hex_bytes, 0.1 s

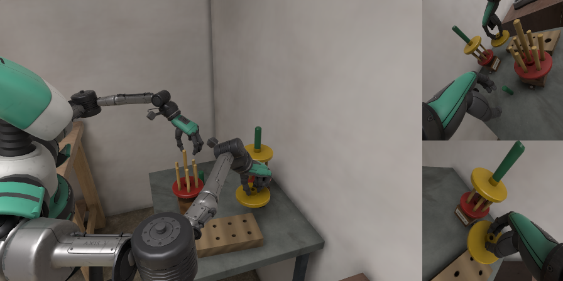R 110 548 665, 1 100 0, 80 -1 60, 18, tips 16 31 125, 24 64 125, 6 63 125, -10 42 56, -22 41 51. L -109 526 890, 0 100 0, -92 0 38, 41, tips 15 -19 124, 23 -74 126, 6 -76 125, -10 -41 66, -21 -39 60. Base. Camera 687, -2 48 88, 100 4 0

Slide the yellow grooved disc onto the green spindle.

89676C7357F08167BEF8280080080080080080080080080080080080080080080080080080080080080099280D8168008008008008007DD800800800800800800800800800800
